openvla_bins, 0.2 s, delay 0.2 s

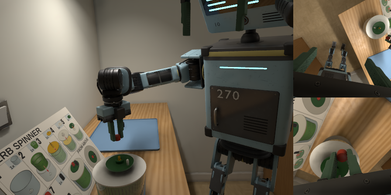R -108 140 683, 6 97 25, 74 -21 64, 23. L 143 -155 418, 4 97 25, -75 -13 65, 110. Base. Camera 493, -5 -97 -25

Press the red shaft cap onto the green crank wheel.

132 136 109 128 128 128 2 128 128 128 128 128 128 255 128 128 128
